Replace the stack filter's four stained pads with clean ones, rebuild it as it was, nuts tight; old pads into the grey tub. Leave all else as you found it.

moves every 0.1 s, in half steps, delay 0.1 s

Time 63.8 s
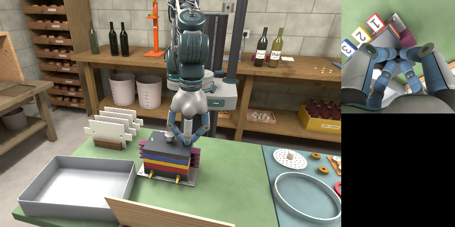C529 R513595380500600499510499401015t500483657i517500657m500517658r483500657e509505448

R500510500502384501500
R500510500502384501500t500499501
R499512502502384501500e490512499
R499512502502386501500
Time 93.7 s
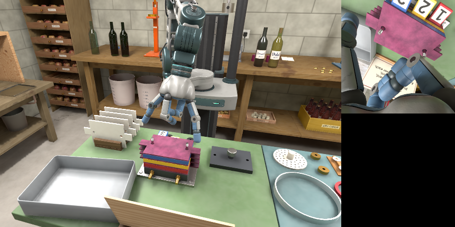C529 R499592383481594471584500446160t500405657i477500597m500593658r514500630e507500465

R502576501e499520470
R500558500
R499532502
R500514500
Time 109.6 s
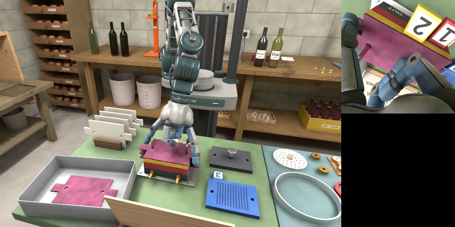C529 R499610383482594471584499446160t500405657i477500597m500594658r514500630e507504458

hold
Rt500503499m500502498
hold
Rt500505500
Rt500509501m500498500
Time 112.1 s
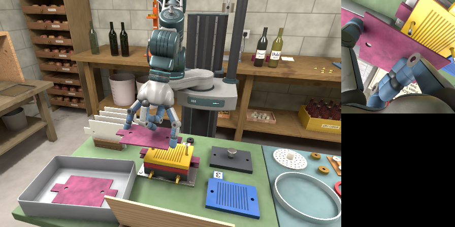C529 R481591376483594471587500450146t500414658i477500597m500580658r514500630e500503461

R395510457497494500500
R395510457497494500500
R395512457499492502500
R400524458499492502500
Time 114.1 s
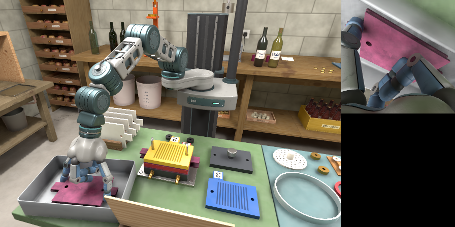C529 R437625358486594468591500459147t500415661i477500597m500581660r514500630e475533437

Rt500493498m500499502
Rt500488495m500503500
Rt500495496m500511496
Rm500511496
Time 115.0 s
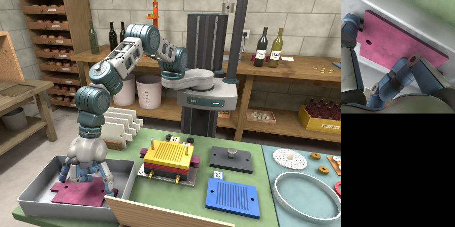C529 R437625358486594468591500459160t500407657i477500597m500591658r514500630e475533437

R500412500
R504390501
R512390505
R536404517501496498500
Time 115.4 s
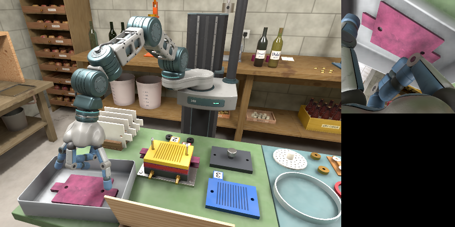C529 R438607358486594468591500459160t500407657i477500597m500591658r514500630e478523441

R562424528501494498500
R585452539502492501500
R598478542502492501500
R604492544501492498500e541460554
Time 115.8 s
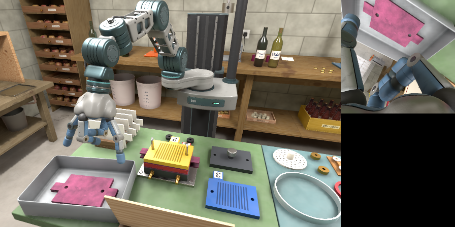C529 R452593364487594468593500464160t500407657i477500597m500591658r514500630e487511452

R604496547501492498500e536466553
R602496549501492498500
R605496546501490498500
R605498546501490498500
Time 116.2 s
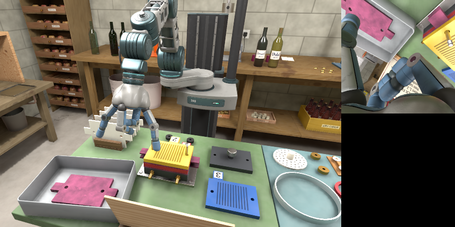C529 R474592374489594467595500469160t500407657i477500597m500591658r514500630e495503463

R601500545501492498500
R593516541503492500500
R580538532503492500500
R547564518
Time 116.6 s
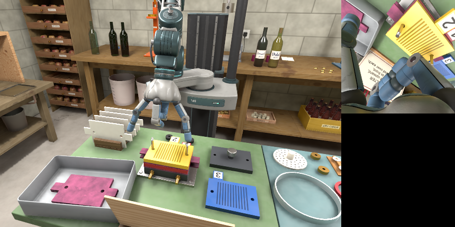C529 R495594383491594467597500475160t500407657i477500597m500591658r514500630e502500469

R515580507
R502574501
R500556500
R502530501
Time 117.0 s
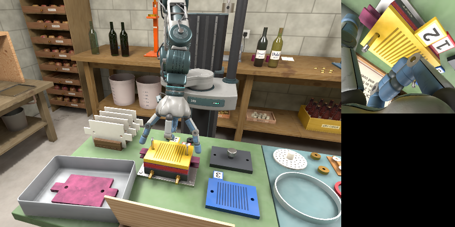C529 R499609385492594467597500476160t500407657i477500597m500591658r514500630e503503462

R499510502
hold
hold
hold
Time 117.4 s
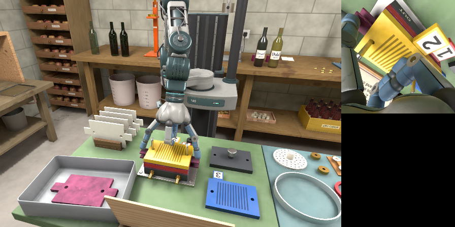C529 R499611385492594467597500476160t500407657i477500597m500591658r514500630e503503461

hold
Rt500506500m500499499
hold
Rt500507500m500498499
Rt500510500m500496500
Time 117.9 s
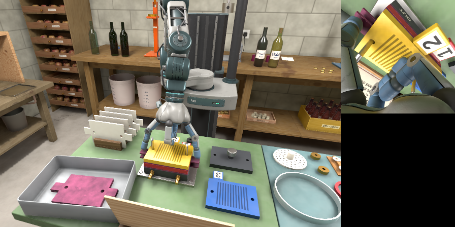C529 R499611385492594467597500476158t500413657i477500597m500590657r514500630e503503461

Rt500510500m500494501
Rm500494501
Rm500494500
Rt500503500m500494500
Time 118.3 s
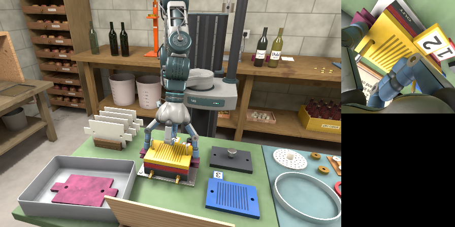C529 R499611385492594467597500476142t500422657i477500597m500583658r514500630e503503461

Rt500504500m500494500
Rt500505500m500493500
Rt500506501m500492500
Rm500490501
Rt500506502m500487501
R502488501m500484502
R500474500t500507503m500482502
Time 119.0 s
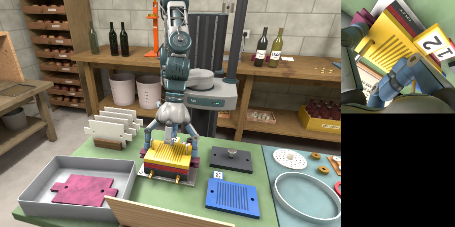C529 R499611385492594467597500476138t500422657i477500597m500579657r514500630e503503462

R500450500
R500430500
R501420498
R508424494
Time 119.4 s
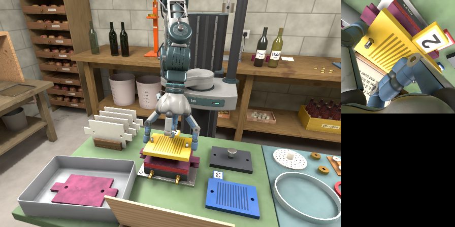C529 R499599385492594467597500476137t500421659i477500597m500577657r514500630e502500469

R536446478
R569470458
R591490443
R595498439
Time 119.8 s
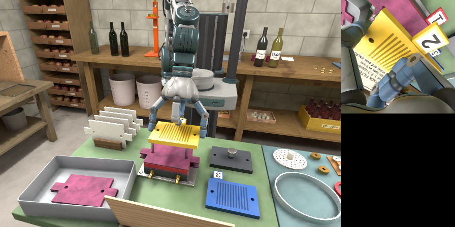C529 R509589379492594467597500476137t500421659i477500597m500577657r514500630e508500464

R595502442
R597504440e551524438
R597506440e555528440
R594510443e560528441
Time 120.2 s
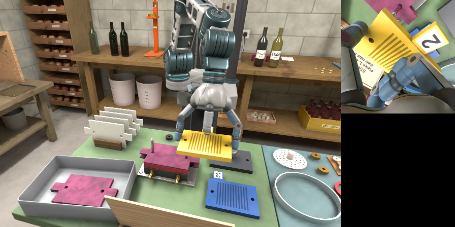C529 R528590367492594468597500476137t500421659i477500597m500577657r514500630e516503454

R581536450e554530444
R560566462e543536448
R531592479
R509606495
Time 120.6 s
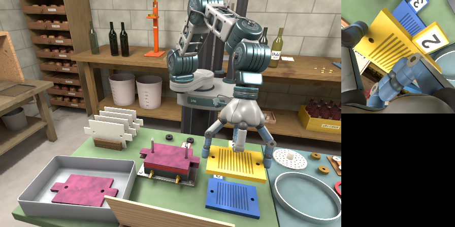C529 R546600356492594468597500476137t500421659i477500597m500577657r514500630e530512438

R499606502
R497592503
R497562503
R496530502
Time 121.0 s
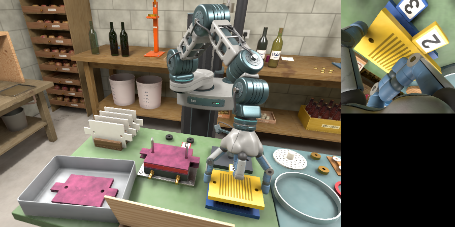C529 R546621355492594467597500476137t500421659i477500597m500577657r514500630e532519432

R496510502
R499502502
hold
hold
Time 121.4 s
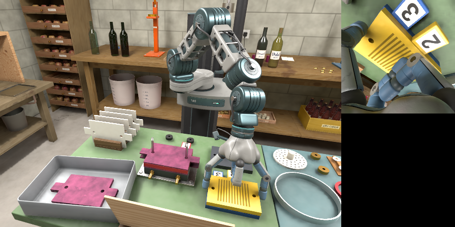C529 R546623356492594467597500476137t500421659i477500597m500577657r514500630e532520432

Rt500497501m500501502
Rt500501504m500494504
Rt500506505
R500500500498500499500t500506504m500493504
Rt500498501
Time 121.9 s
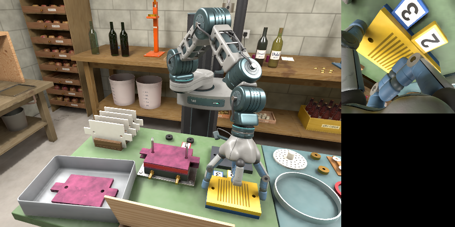C529 R546623356492594467597500476139t500419662i477500597m500577660r514500630e532520432

Rt500489497m500496503
Rt500480492m500502501
Rt500492496m500515496
Rt500500499m500519494
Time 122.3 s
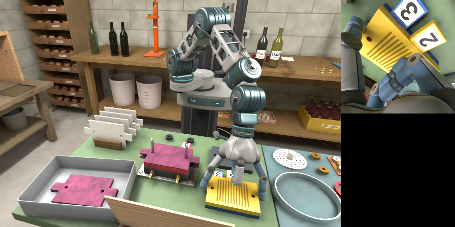C529 R546623356492594467597500476154t500404657i477500597m500577662r514500630e532520432

R500500500t500504501m500515495
Rt500501500m500507498
Rt500498499
R500494500
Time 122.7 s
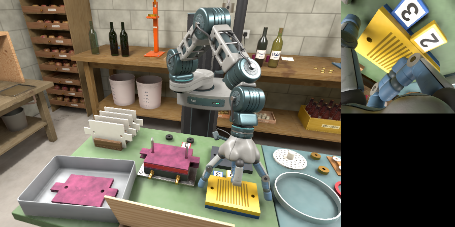C529 R546623356492594466597500476160t500407658i477500597m500594657r514500630e532520432

R500470500
R500438500m500499500
R500410500
R497396503
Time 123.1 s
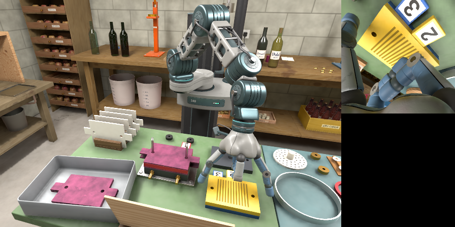C529 R546614356492594466597500476160t500406657i477500597m500594657r514500630e530514436

R484394510500504500500
R465402520499508502500
R438434534497512503500
R415468549496518502500
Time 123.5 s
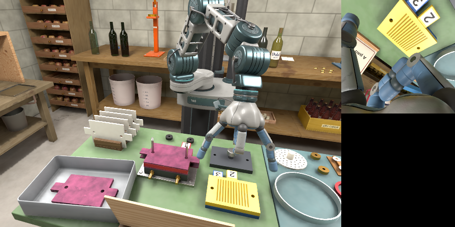C529 R541593359491593465596500473160t500406657i477500597m500593657r514500630e525506446

R404490556496520502500
R402498559496520502500
R403502557496520502500
R401502556497520503500
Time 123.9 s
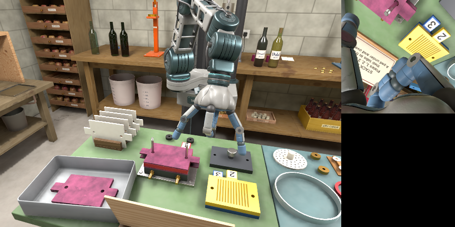C529 R521591371484592464591499459160t500406657i477500597m500593657r514500630e514501459

R406508554497520503500e459494549
R414520551497518503500
R442548535499514502500
R473576517
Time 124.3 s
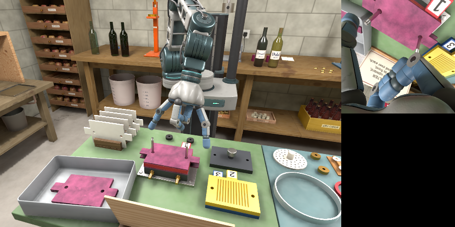C529 R501594382478591464585500447160t500406657i477500597m500593657r514500630e507500466

R492590504
R499584502
R500562500
R502536501
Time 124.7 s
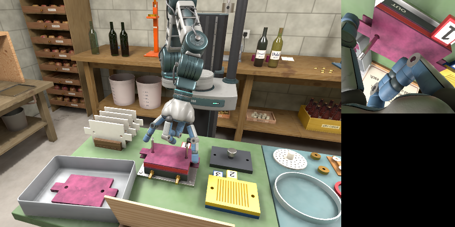C529 R499612383477591465584500446160t500406657i477500597m500593657r514500630e509505458

R500514500
R500504500
hold
hold
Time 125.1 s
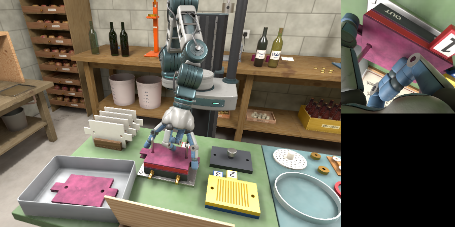C529 R499615383477591465584500446160t500406657i477500597m500593657r514500630e509505456

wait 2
Rt500506500m500499499
hold
Rt500507500m500498499
Rt500506500m500496500
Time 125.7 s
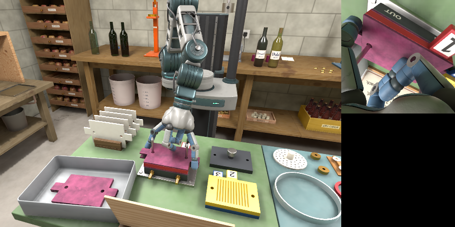C529 R499615383477591465584500446160t500411657i477500597m500592657r514500630e509505456

Rm500494501
Rt500503500m500493501
Rt500503501m500493501
Rt500503501m500494500
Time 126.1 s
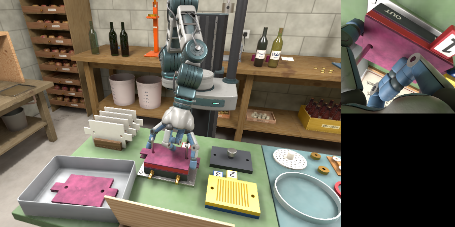C529 R499615383477591465584500446149t500416657i477500597m500585657r514500630e509505456

Rt500504501m500493500
Rm500492501
Rt500504501m500489501
Rm500487502
R500496500t500505501m500485503
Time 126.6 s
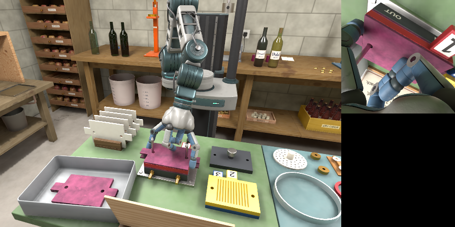C529 R499615383477591465584500446147t500416657i477500597m500582656r514500630e509505456

R500476500
R500454500
R499436502
R500426500
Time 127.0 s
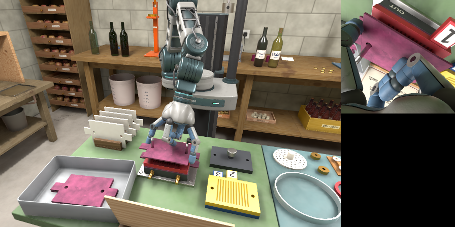C529 R499606383477591464584500446146t500415657i477500597m500580657r514500630e508502462

R498420499500498500500
R490424497
R457450483500498500500
R423478467500496500500
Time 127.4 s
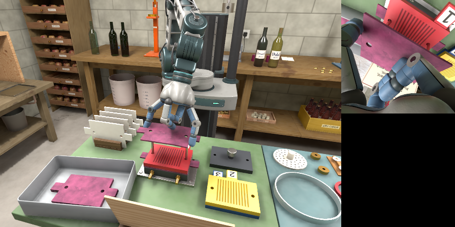C529 R496591382478591464585500447146t500415657i477500597m500580657r514500630e506499468

R400498458501494498500
R394506459501492498500
R394510459500492500500
R395510457500494500500
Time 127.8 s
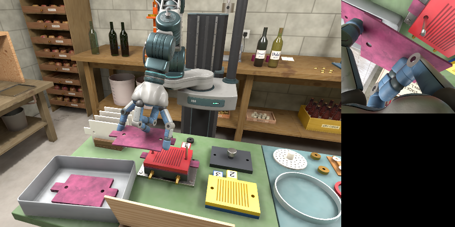C529 R474592373480591464588500452146t500415657i477500597m500580657r514500630e498503461

R395510457500494500500e448536459
R394512456500494500500
R395518457500494500500
R402528458500494500500
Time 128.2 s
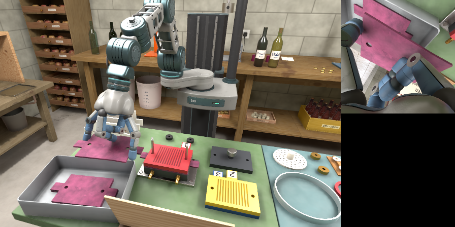C529 R454594365482592464589500455146t500415657i477500597m500580657r514500630e489509454

R420552465497494500500
R438578474497496500500
R466600485
R489606491
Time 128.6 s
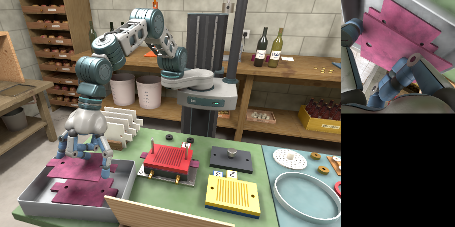C529 R437610358484592464591500459146t500415657i477500597m500580657r514500630e477524442

R503588497
R504562501
R504532501
hold
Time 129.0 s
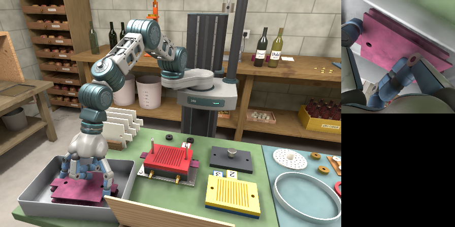C529 R437624358484592463591500459146t500415657i477500597m500580657r514500630e475530439

hold
hold
Rt500496502m500500502
Rt500503504m500495503
Rt500508506m500494504
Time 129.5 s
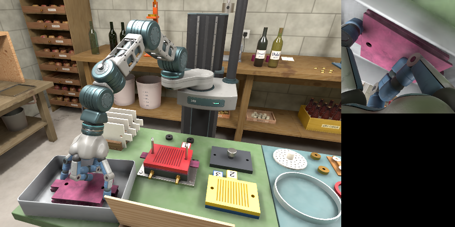C529 R437624358483592463591500458149t500412658i477500597m500581658r514500630e476530439

Rt500505504
Rt500497501m500495503
Rt500485495m500499502
Rt500479490m500504500
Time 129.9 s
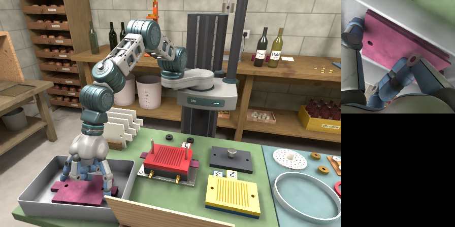C529 R437624358483592463591500458149t500411661i477500597m500580661r514500630e476530439

Rt500494496m500514496
Rt500499499m500511496
Rt500506502
Rt500506502m500502499
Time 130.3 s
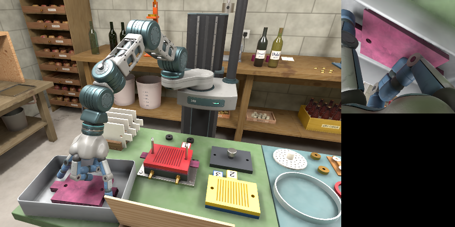C529 R437624358484592463591500458160t500401656i477500597m500590658r514500630e476530439

hold
R500496500
R500470500
R500440500
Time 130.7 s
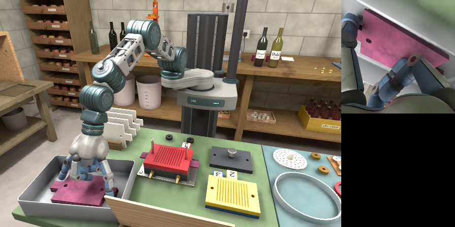C529 R437623358484592463591500458160t500406657i477500597m500591658r514500630e476528439

R503410500500498500500
R506396502e513462529
R525396510e520456535
R547410521503496500500
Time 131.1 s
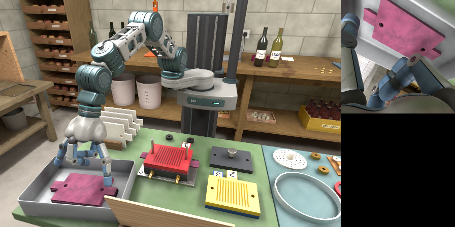C529 R438604358484591463591500459160t500406657i477500597m500591658r514500630e479520445

R574440533503492500500
R593470541504492498500
R602486546504492498500
R605494546504492498500
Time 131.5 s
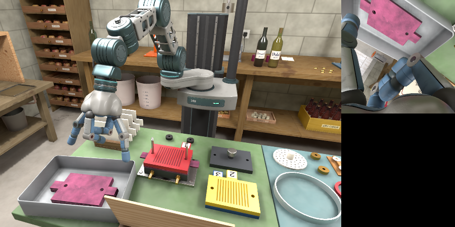C529 R455593366486592464593500464160t500406657i477500597m500591658r514500630e488509455

R605498546504490498500
R605496546504490498500
R604496547504490498500
R604498544504492498500
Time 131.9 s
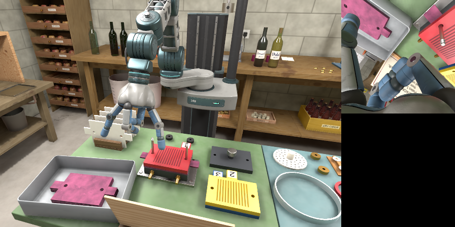C529 R477591376489593464595500470160t500406657i477500597m500591658r514500630e497502465

R600508542504492498500
R590522539504492498500
R559552526504494498500
R527578512
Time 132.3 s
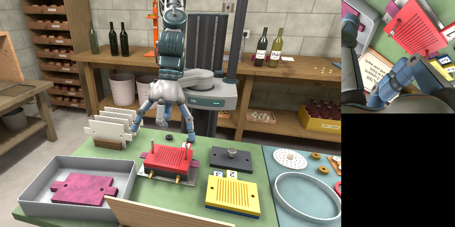C529 R498594384491593466597500476160t500406657i477500597m500591658r514500630e502500469

R506592502
R500586500e499526457
R499560502
R500534500
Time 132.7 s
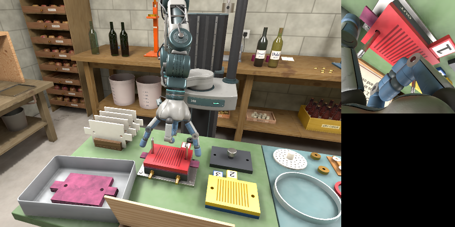C529 R499613385492594467597500476160t500406657i477500597m500591658r514500630e503505460

R502514501
hold
hold
R498500499
